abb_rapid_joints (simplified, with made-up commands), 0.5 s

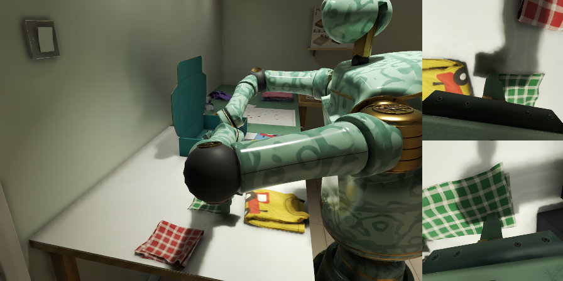R joints 104 27 -106 111 111 -91 112, 449 -86 794, 0 -1 -100, 1 -100 1, 0. L joints 100 34 -102 120 -129 95 138, 420 109 793, -1 0 -100, 98 -20 0, 0. Torso joints 211. Base. Camera 284 767 1266, 24 -90 -37, -97 -26 0
T_ROB_R: MoveAbsJ [103.6,26.8,-105.7,111.2,110.7,-90.8,111.5], v10, fine, tool0;
T_ROB_R: g_MoveTo 0.0;
T_ROB_L: MoveAbsJ [99.7,33.6,-102.2,120.0,-128.9,94.6,137.6], v10, fine, tool0;
T_ROB_L: g_MoveTo 0.0;
Set_torso [211.3];
Set_base [0.0,0.0,0.0];

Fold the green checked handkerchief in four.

T_ROB_R: MoveAbsJ [103.5,26.8,-105.8,111.1,110.6,-90.7,111.5], v10, fine, tool0;
T_ROB_L: MoveAbsJ [101.4,33.7,-101.0,120.1,-126.8,96.3,136.4], v20, fine, tool0;
T_ROB_L: g_MoveTo 0.4;
